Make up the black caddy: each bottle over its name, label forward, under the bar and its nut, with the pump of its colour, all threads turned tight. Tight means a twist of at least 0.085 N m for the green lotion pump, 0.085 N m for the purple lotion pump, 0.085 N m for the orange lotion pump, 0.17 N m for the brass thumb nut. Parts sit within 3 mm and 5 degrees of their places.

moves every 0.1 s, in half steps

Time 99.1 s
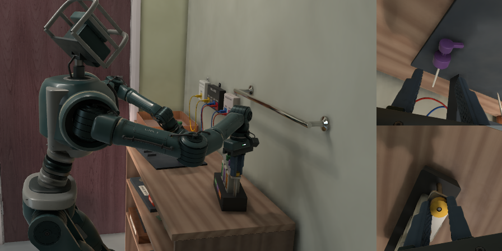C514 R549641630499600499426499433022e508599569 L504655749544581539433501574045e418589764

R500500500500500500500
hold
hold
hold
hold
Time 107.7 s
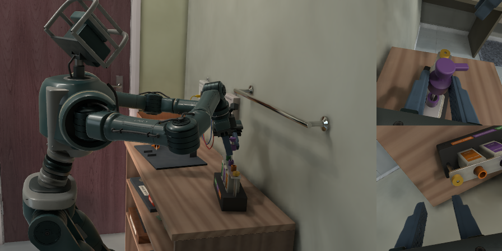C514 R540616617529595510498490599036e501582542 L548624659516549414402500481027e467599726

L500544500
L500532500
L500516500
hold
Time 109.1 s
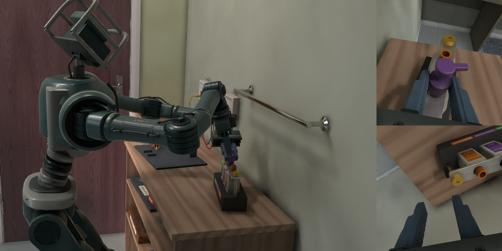C514 R540616617529595510498490599036e501582542 L548634659517550415402501481027e466604724

L500508500
L500504500
hold
hold
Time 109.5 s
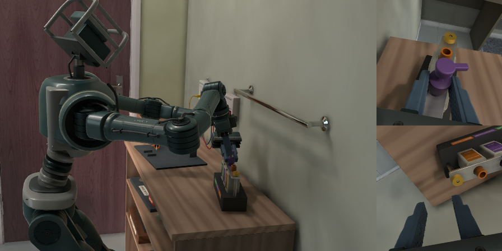C514 R540616617529595510498490599036e501582542 L548635659516550415402500481027e466605724

L500500500500500500513
hold
hold
hold
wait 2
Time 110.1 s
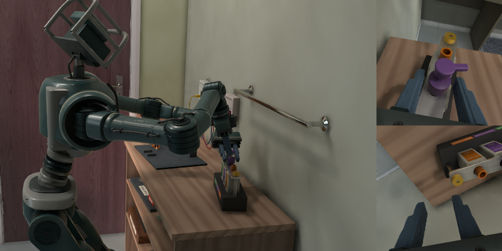C514 R540616617529595510498490599036e501582542 L548635659516550415402500481040e466605724

R502502516497492503514 L496488521500500500505
R504504534496486504500 L493474543
R507506551493480507500 L491462544503500500500
R509508561492474512500 L494458533504498501500
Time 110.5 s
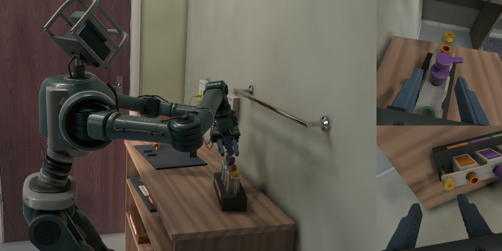C514 R541617623524596510489493599050e504582549 L547630666517550415402501481045e464602729

R510508565492472512500 L496462521507498501500
R510508568490470510500 L495472517509498503500
R509508569490470510500 L490484529510498504500
R509508569492470512500 L483494547513498504500
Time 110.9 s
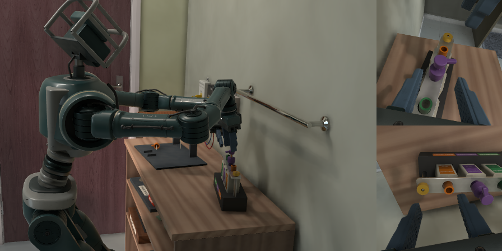C514 R543619638514599507468497595050e508580566 L545624671517556419402500479045e463597733

R510508568492470512500 L474500569516496504500
R510508565490472510500 L467504587519496504500
R507506559492476509500 L463506600520496505500
R509506549493478507500 L462504602521496506500
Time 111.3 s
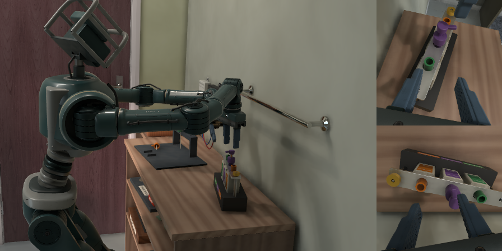C514 R545620652504600503449500586050e509579585 L538624689518567428403500476045e455593742

R507504537495482506500 L462504602521496506500
R504502525497488503500 L462504602521496506500
R503502514499494501500 L462506604523494505500
L462504602523496505500e464474529
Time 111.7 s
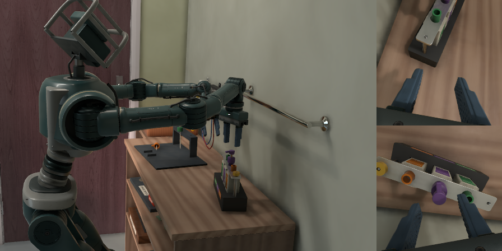C514 R546621658500600500441500580050e507578595 L530625712518578440404500472045e446589751

L462504602521496506500
L462502604523494505500
L462504604523494505500
L463504603521496506500
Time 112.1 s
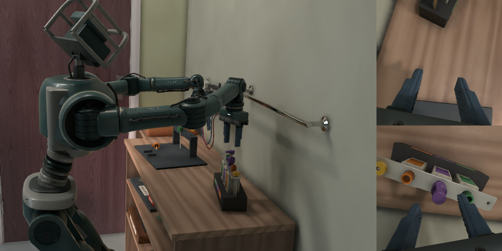C514 R547621658500600500441500580050e507578596 L521626735516588455405501468045e438585756

L462504602521496506500
L462502604524494506500
L462502604524494506500
L462502604521496506500
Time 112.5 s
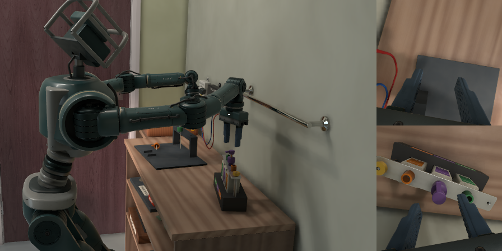C514 R547621658500600500441500580050e507578595 L513626757513595471406502465045e432583759

L461502606521496506500
L461502603523496505500
L462500604523494505500
L463500603523494505500
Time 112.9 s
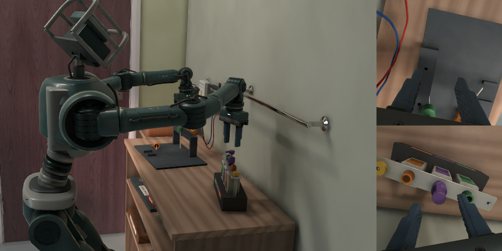C514 R547621658500600500441500580050e507578595 L504626780510599487408504462045e429581760

L466500592520496505500e494484500
L470500579517496505500e499488499
L478500564514496502500
L486502544511498502500
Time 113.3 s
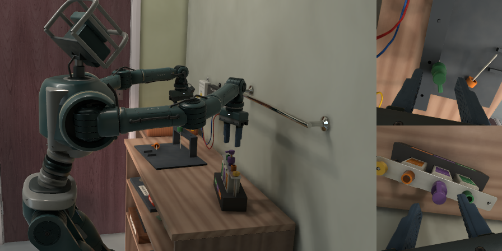C514 R547621658500600500441500581050e507578595 L497627798507600500409506460045e429579760

L492500523
hold
L500500500
hold
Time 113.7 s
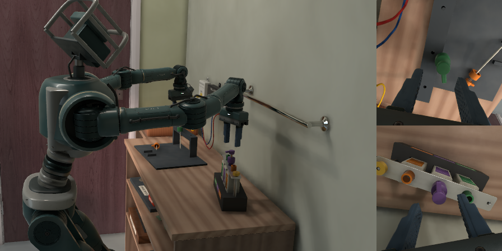C514 R547621658500600500441500580050e507578596 L496627801506600503409507460045e429579760

R500504500500500500491
R501526501
R504550501
R503560500
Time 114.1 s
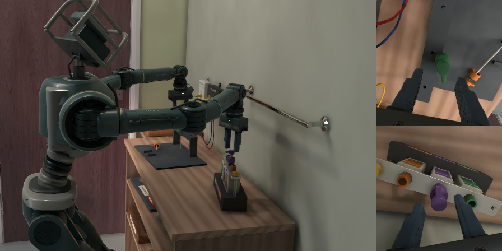C514 R547628658500600500441500580041e507581595 L496627801506600503409507459045e429579760

R500556500
R500544500
R500532500
R500516500
